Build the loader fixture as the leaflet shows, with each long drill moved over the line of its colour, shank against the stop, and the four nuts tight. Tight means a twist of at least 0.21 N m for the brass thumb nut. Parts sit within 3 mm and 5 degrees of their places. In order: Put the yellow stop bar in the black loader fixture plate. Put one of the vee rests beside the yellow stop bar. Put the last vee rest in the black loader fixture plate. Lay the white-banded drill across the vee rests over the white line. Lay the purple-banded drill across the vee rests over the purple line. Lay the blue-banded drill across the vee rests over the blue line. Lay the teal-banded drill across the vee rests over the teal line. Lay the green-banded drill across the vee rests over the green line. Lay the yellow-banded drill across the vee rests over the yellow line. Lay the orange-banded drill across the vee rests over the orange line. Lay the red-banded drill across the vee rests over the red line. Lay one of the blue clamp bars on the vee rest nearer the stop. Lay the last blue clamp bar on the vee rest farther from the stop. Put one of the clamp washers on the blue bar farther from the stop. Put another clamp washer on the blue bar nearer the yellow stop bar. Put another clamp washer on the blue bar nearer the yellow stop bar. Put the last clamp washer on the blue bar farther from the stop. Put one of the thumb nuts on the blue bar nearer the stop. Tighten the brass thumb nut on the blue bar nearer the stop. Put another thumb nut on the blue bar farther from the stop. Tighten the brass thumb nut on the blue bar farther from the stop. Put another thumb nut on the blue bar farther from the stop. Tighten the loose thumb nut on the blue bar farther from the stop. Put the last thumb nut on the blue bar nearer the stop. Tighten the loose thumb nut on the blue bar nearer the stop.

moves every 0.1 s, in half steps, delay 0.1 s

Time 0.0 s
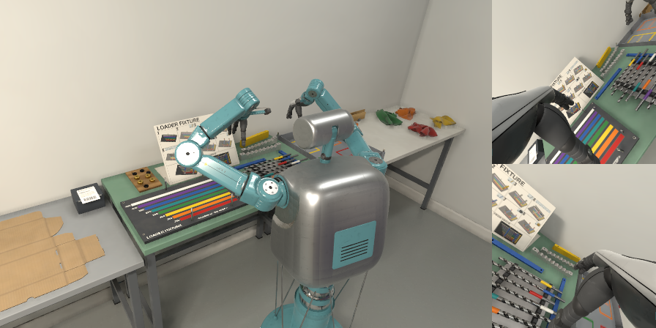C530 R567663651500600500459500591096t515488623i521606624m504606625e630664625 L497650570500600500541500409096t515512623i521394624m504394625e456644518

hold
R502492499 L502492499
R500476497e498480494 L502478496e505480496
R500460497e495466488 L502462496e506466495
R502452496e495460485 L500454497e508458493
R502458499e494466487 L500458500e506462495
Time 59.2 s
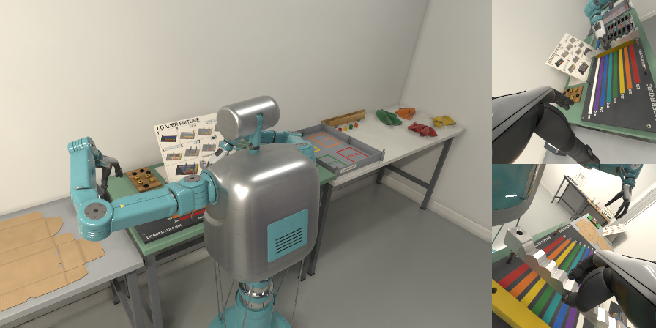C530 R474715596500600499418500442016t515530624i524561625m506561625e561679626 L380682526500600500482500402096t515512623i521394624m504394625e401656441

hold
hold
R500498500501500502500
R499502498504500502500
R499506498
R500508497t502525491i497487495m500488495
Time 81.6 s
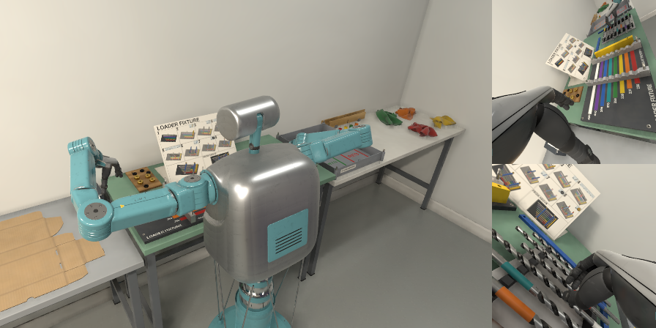C530 R553723649492599511443486581012t515533624i524560625m506560625e629651588 L380682526500600500482500402096t515512623i521394624m504394625e401656441

hold
hold
hold
R498514501
R497528503
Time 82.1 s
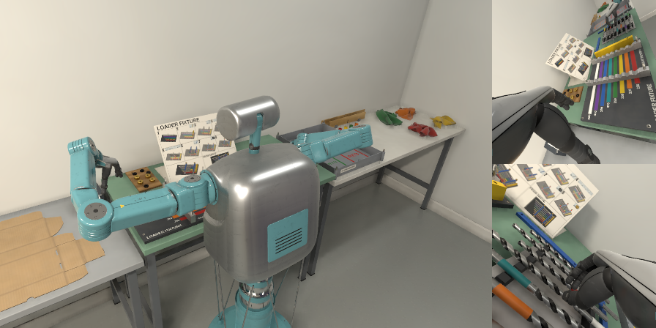C530 R554723649492599512444486581012t515533624i524561625m506560625e629651587 L380682526500600500482500402096t515512623i521394624m504394625e401656441

R497534500
R499528498
R500524500
R500520500
R502516499
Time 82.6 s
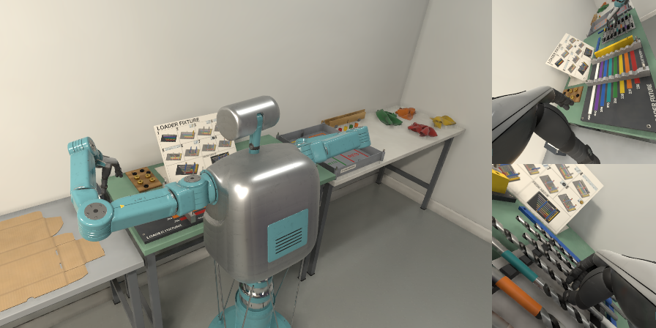C530 R554730649491599512443485581010t515534624i524561625m506559625e628654590 L380682526500600500482500402096t515512623i521394624m504394625e401656441

Ri500496501m500501501
hold
R501514502i500495500
Rt501501500i500497499m501500500
Rt502509498i499494498m500497499
Rt502517494i498492496m500494497
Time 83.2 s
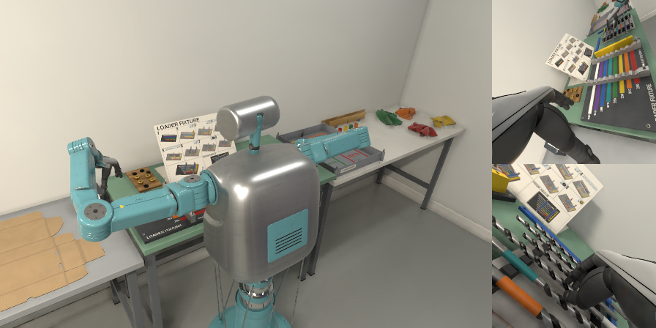C530 R553730649491599513444485581008t515535624i524558626m506558624e628654590 L380682526500600500482500402096t515512623i521394624m504394625e401656441

Rt502519493i498490496m499493497
R502510499t502519493
R502494499
R496474498
R471456488
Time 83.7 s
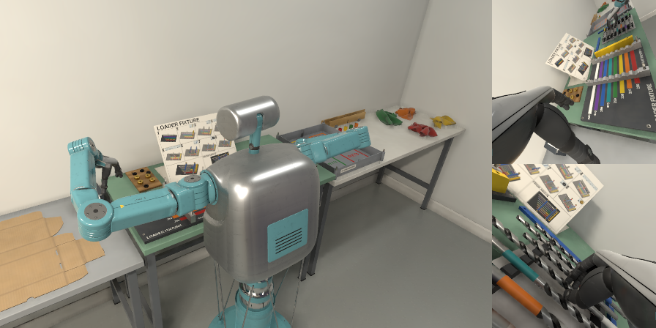C530 R554730649492599512444485581007t515536624i524557626m506558624e628654590 L380682526500600500482500402096t515512623i521394624m504394625e401656441

R441448472
R416450461
R407456459
R402458457499500498500
R401460456
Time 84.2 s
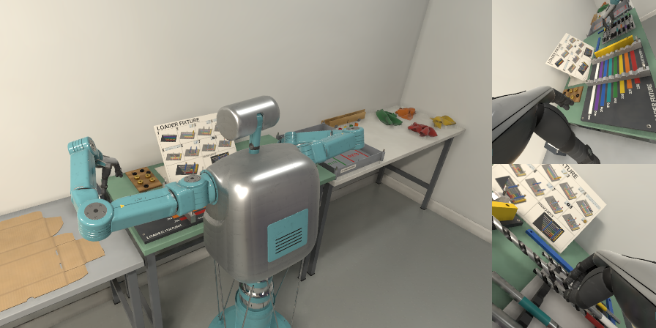C530 R536718641492599512444486581006t514536624i524557626m506558625e624657596 L380682526500600500482500402096t515512623i521394624m504394625e401656441

R398464456
R398470456e405548580
R397476454e389544577
R396484453499500498500e373540570
R396492453e365536558
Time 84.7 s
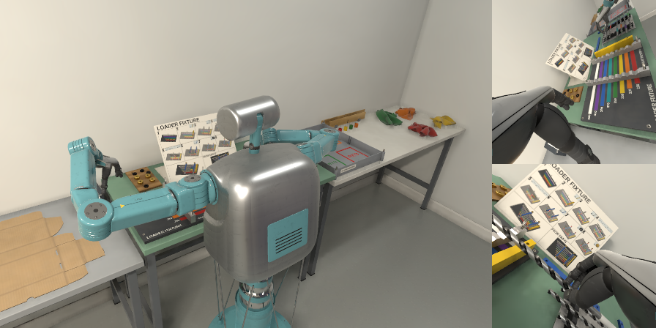C530 R509710629492599511443487581006t514536624i524557626m506558625e603670616 L380682526500600500482500402096t515512623i521394624m504394625e401656441

R396496453e362530542
R396498453e363526528
R396498453e363520516
R396498453e368514503
R394498451e372508492
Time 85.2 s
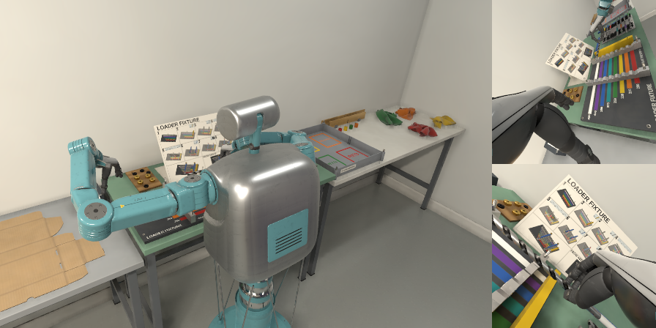C530 R482710617493599510444488582006t514536624i524557626m506558625e567678626 L380682526500600500482500402096t515512623i521394624m504394625e401656441

R394498451499498498500e378504481
R396498453e384502473
R396498453498500501500e391498465
R396498453498500501500e397494460
R396498453e401490453
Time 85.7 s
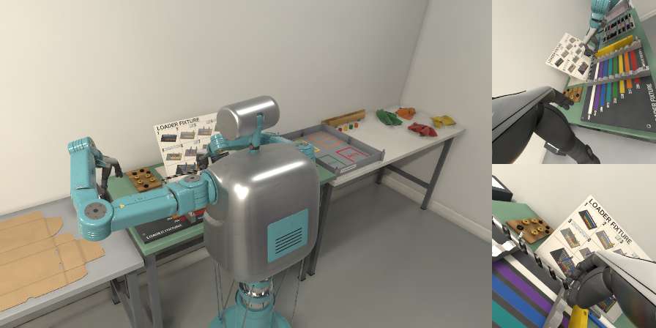C530 R455710605494599509443489582006t514536624i524557626m506558625e535679620 L380682526500600500482500402096t515512623i521394624m504394625e401656441

R397500451e408490445
R398500453e414484440
R404502456498500501500e422466443
R427522468e445464458
R452538481e467482471
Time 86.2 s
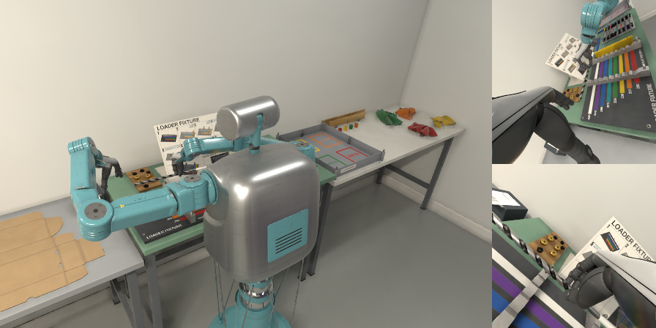C530 R429711593495600508443491582006t514536624i524557626m506558625e511675606 L380682526500600500482500402096t515512623i521394624m504394625e401656441

R478540493e487502485
R493532498
hold
R501504502
hold
